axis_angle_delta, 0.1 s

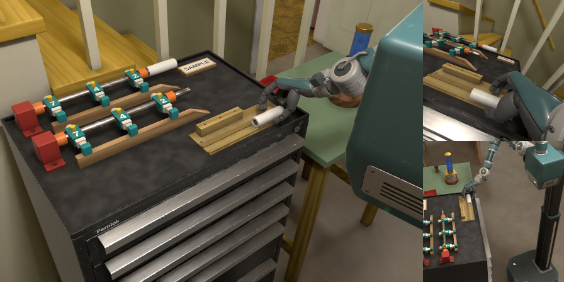R 433 -317 25, 30 36 -88, 95 -23 23, 38, tips 15 20 124, 24 72 125, 6 73 125, -10 40 66, -21 39 60. Base. Camera 19 472 651, 47 -61 -64, -78 -63 2

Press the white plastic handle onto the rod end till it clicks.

position: 0.0 0.0 -0.2; gripper: 3.1; thumb: 0.0 0.3 0.0; index: 0.0 -0.5 0.0; middle: 0.0 -0.4 0.0; ring: 0.0 0.1 0.0; little: 0.0 0.0 0.0
base: 0.0 0.0 0.0
